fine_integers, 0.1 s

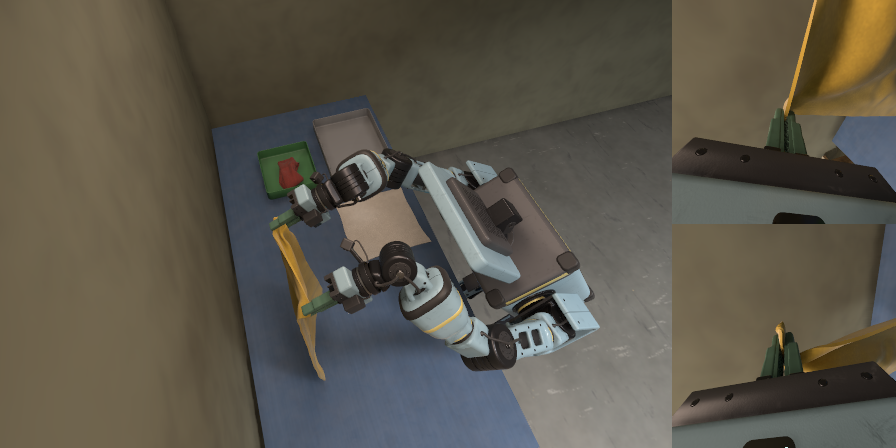R 721 -105 1334, 90 1 -43, -43 1 -90, 4. L 700 135 1356, 90 1 -43, -43 0 -90, 3. Base. Camera 716 482 2179, -13 -54 -83, -96 29 -4
72142,-10533,133427,-15242,15289,-9550,429,70048,13471,135609,-15346,15179,-9571,261,0,0,0

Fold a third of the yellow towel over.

72766,-10422,133026,-15184,15301,-9574,0,70107,13634,135708,-15321,15142,-9591,45,-2,-2,0
